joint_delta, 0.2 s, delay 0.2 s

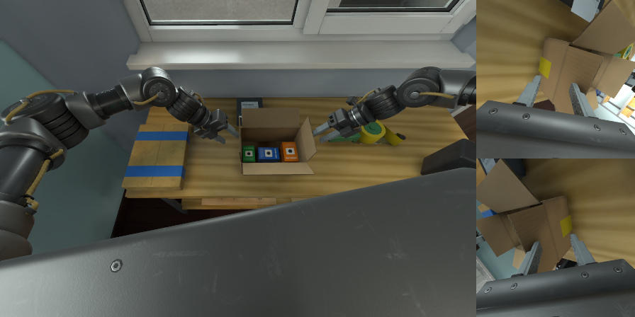R joints 90 75 -118 110 -39 17 -45, 422 -374 142, 11 58 -81, -14 -80 -59, 54. L joints 72 15 -87 91 -56 0 -30, 482 -52 141, -11 -58 -81, -15 -79 59, 54. Torso joints 795. Base. Camera 112 -13 691, 45 -9 -89, -19 -98 0

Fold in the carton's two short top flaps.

R439431465483624476526501 L449445487428558490454501 B500500500
